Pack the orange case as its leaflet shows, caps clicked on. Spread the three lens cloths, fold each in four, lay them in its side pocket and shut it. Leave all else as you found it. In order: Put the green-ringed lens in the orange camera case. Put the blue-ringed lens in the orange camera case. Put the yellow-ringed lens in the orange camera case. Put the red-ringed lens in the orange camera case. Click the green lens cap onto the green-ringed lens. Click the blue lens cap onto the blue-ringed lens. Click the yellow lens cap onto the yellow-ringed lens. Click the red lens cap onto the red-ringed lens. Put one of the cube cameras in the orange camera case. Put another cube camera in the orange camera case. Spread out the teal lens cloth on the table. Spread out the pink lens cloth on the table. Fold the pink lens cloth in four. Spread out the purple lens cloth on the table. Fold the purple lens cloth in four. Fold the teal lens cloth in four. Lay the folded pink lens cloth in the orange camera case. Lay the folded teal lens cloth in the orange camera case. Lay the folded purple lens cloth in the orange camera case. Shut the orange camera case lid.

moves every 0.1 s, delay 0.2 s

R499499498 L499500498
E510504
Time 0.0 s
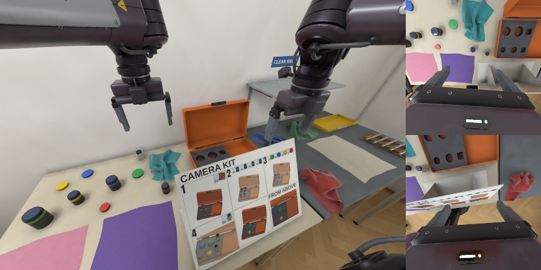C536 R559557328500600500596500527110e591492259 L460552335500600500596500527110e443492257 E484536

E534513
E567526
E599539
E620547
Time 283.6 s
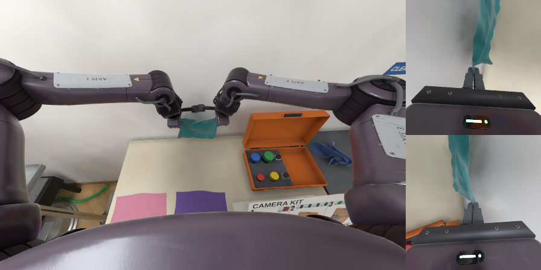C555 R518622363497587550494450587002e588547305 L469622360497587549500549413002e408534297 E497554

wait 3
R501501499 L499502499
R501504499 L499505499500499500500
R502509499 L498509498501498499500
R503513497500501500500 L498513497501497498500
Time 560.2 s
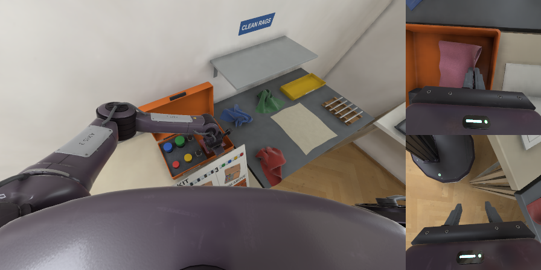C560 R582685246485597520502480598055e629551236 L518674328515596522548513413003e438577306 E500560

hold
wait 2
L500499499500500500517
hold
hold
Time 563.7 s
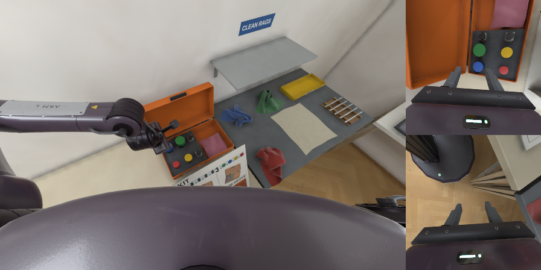C560 R582685246485597520502480598055e630551237 L455629320503588547544541420058e382546282 E500560

L484496496501500501500
L490497498
L495498498
hold
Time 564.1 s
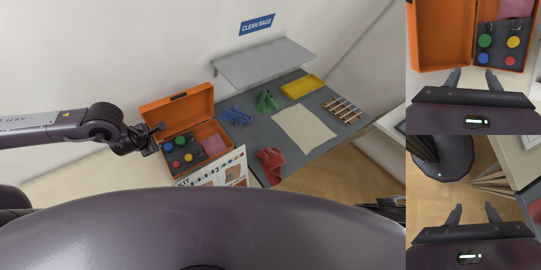C560 R583685246485597520502480598055e630551237 L448627319502587549543543421058e375546272 E500560

L499500499
hold
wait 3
B495503505
B486508514
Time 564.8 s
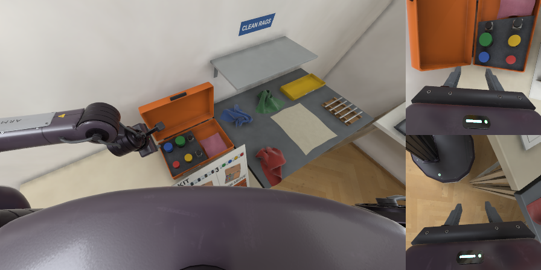C560 R582685246485597520502480598055e630551237 L447627318502587549543543421058e375546271 E500560

B476513524
B466517532
B458521540
B452524546
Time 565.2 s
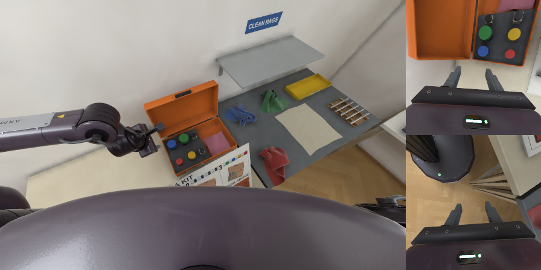C561 R582685245485597520502480598055e627551234 L446627317502587549543543421058e371546264 E500560

B447526551
B444527554
B442528556
B442528556
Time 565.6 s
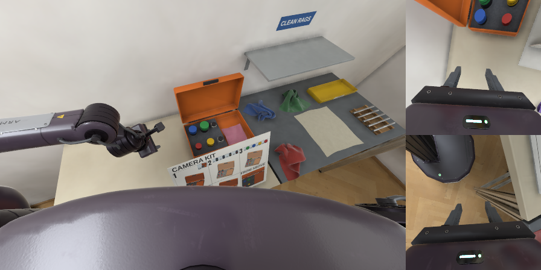C560 R583685245485597520502480598055e628551236 L447627318502587549543543421058e372546264 E500560

B444527553
B448525550
B454522544
B462519538
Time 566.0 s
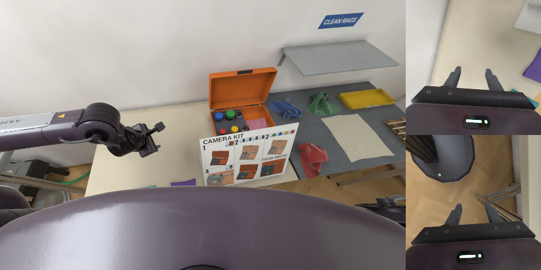C560 R583685246485597521502480598055e629551237 L447627319502587549543543421058e373546266 E500560

B470516530
B479511521
B489506511
hold
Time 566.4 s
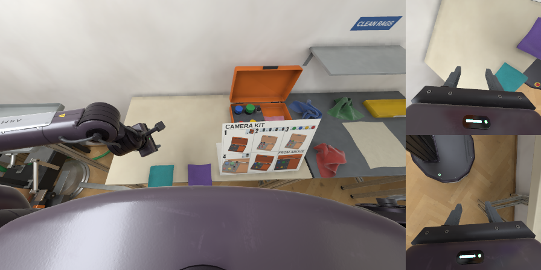C560 R583685247485597521502479598055e630551238 L447627319502587549543543421058e375546270 E500560

hold
hold
hold
hold
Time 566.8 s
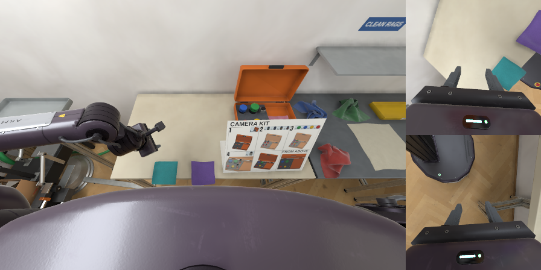C560 R582685246485597520502480598055e630551237 L447627319502587549543543421058e375546271 E500560

hold
hold
hold
hold
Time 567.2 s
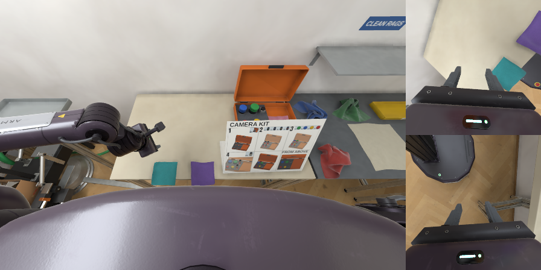C560 R583685246485597520502480598055e630551237 L447627318502587549543543421058e375546271 E500560

hold
L499502496500501500500
L499505493501503500500
L500510488501506500500
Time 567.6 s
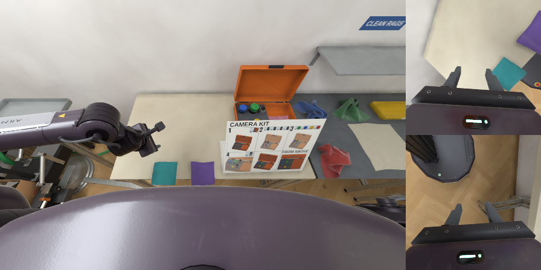C560 R582685246485597520502480598055e630551237 L447627318502587549543543421058e374546270 E500560

L500515483501509500500
L501520479501512500500
L501523476501514500500
L500524475502514500500
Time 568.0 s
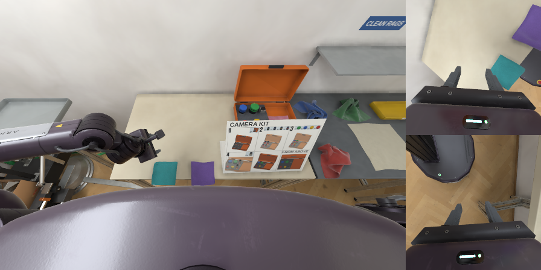C560 R582685246485597520502480598055e630551237 L447633313507587549534544417058e370550259 E500560

L500524475502514500500
L500524475502514500500
L501525475503514500500
L501525476504512500500
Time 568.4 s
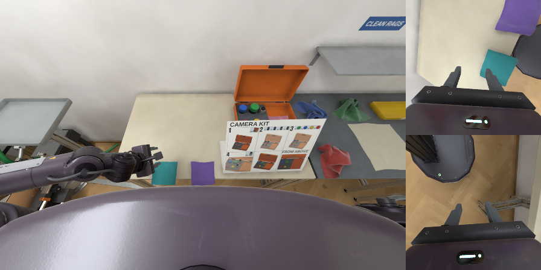C560 R583685246485597520502480598055e630551237 L448644302517586548516546412058e368551244 E500560

L500525477505509500500
Re500500501 L500524477507505500500e503519508
L500524478510502500500e505529510
L499523479512500501500e507537510
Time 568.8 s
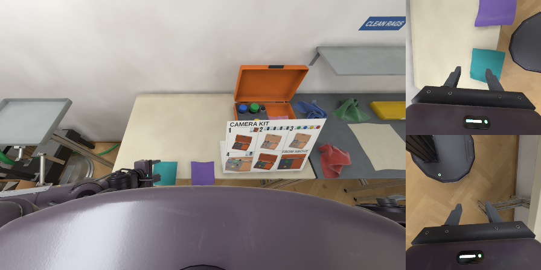C560 R583685246485597520502480598055e630551237 L448656292524583550501551414058e368555245 E500560

L498519481512499501500e510538506
L497514484513499500500e511536501
L497510487514500500500e512533499
L497508488515500500500e513532495
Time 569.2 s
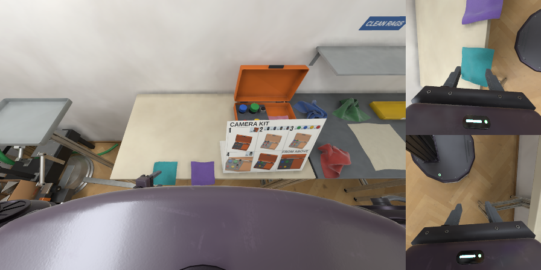C560 R583685246485597520502480598055e630551237 L448665283524574563501565424058e372571247 E500560

L496508489515499500500e513531490
L496508489514499500500e514529485
L497508489514500500500e514526483
L498510491514500500500e516526482
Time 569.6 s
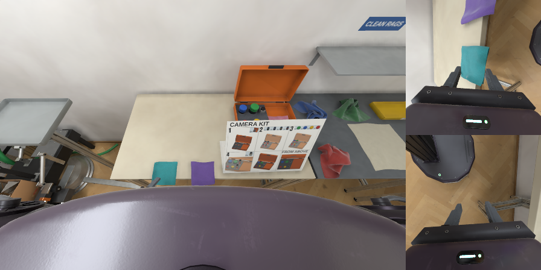C560 R582685246485597520502480598055e630551237 L446669278524558578501580440058e378584243 E500560

L498514496513500501500e518526482
L499518502510500501500e518522484
L499519505508500500500e516518487
L499515505505500500500e512513490
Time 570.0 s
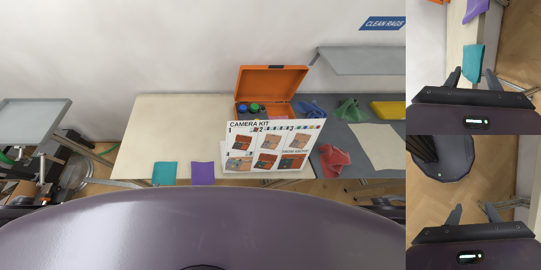C560 R582685246485597520502480598055e630551237 L446674276524541588500590457058e385594236 E500560

L500509504503499500500e508508493
L500504502
hold
hold
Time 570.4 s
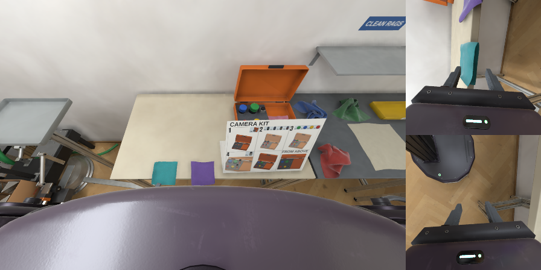C560 R582685246485597520502480598055e630551237 L446680278524535591500593464058e389599232 E500560

hold
hold
hold
L500501500
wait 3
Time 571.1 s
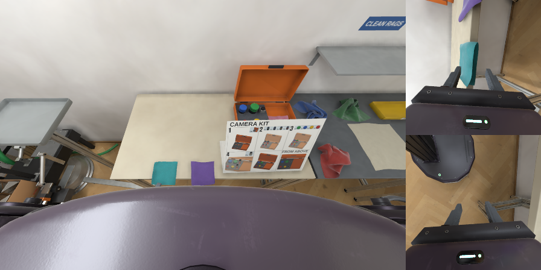C560 R582685246485597520502480598055e630551237 L446680278523535591500593464058e389599232 E500560

L501500505e498498499
L502500511500501499500e497496497
L502500513e497496498
L502500513e498498500
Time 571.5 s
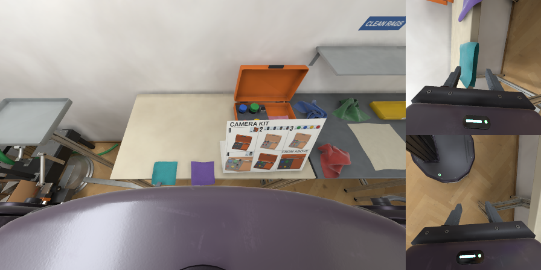C560 R582685246485597520502480598055e630551237 L446681281524535591501593464058e388598232 E500560

L503499513e498499501
L503499511500500500496e499498500
L501499508e499498499
L501499505500500500492e499498497
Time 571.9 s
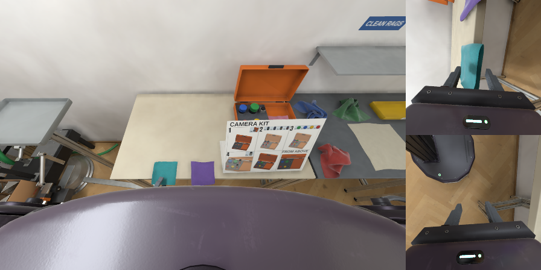C560 R582685246485597520502480598055e630551237 L447680286524535590501593464058e388598232 E500560

L500498503e498498496
L500498502500500500487e498498497
L500498501
L500498499500500500493
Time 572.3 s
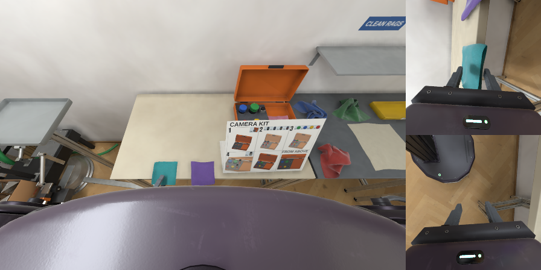C560 R582685246485597520502480598055e630551237 L448680289524535590501593464045e387597230 E500560

hold
L499499498500500500493
L499499497
L500499497500500500492
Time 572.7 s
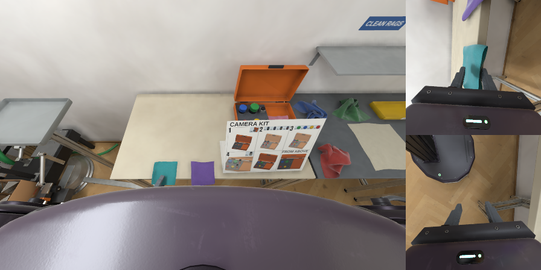C560 R582685246485597520502480598055e630551237 L448679288524535590500593464031e387597230 E500560

L500499498
L499499498500500500493e500499495
L499499498
L500500498500500500492
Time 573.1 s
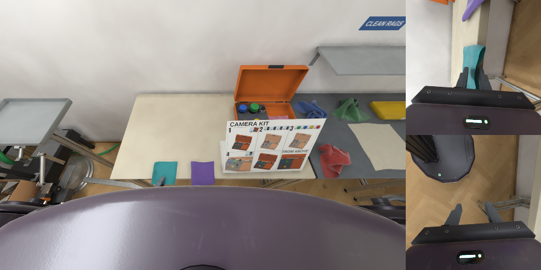C560 R582685246485597520502480598055e630551237 L448679287524535590500593464016e387596229 E500560

L500500498
L499500499
L499501499500500500495
L500501499
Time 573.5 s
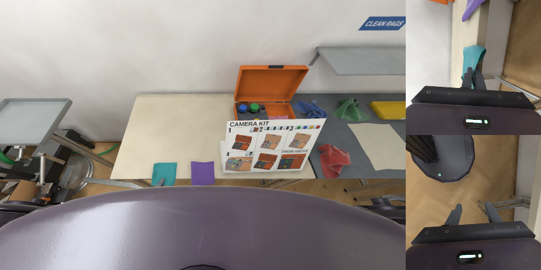C560 R582685246485597520502480598055e630551237 L448679287524535590500593463006e387596229 E500560

L500503498
hold
hold
hold
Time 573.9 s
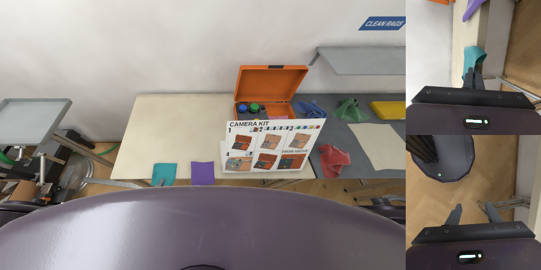C560 R582685246485597520502480598055e630551237 L448679287524534591500594465003e387597228 E500560

L499501499498500500500
L499499499497500500500
L500494500495500500500
L499489500494500500500
L499484501492500499500
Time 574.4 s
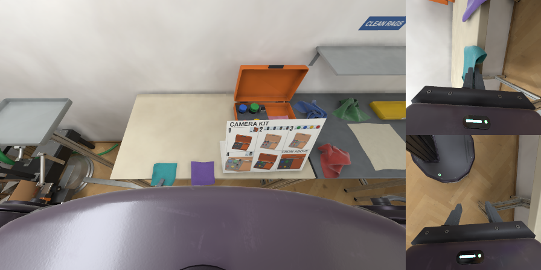C560 R582685246485597520502480598055e630551237 L448678286524537590500592462003e385594229 E500560

L500481502490500499500
L500478505490500500500
L500476508490500500500
L500475511489500500500
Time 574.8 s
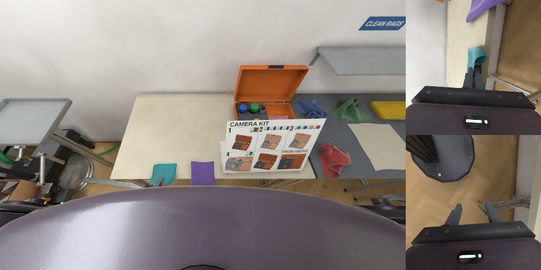C560 R582685246485597520502480598055e630551237 L448671287524549584501586450003e378584232 E500560

L499475513489500499500
L499476514489500499500
L500477514489500500500
L500477515490497499500
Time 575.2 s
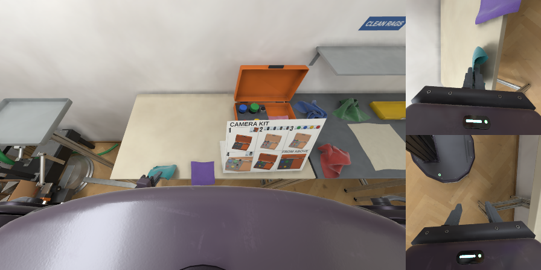C560 R582685246485597520502480598055e630551237 L448660293524562575501577436003e371570237 E500560

L499478516492493498500
L500479516493491498500
L500480516493490498500
L500481517493490498500
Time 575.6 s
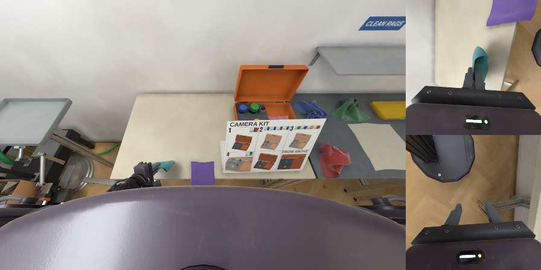C560 R582685246485597520502480598055e630551237 L448650300520572567507567426003e369561240 E500560

L501482517493491498500
L500483515494492498500
L500485512494493498500
L501487510494493499500
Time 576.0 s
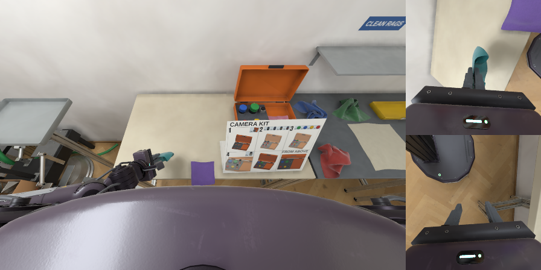C560 R582685246485597520502480598055e630551237 L448642308513578562520559422003e368557242 E500560

L500487509495493499500
L499488510495493499500
L498488510494492499500e511526529
L498486512493492499500
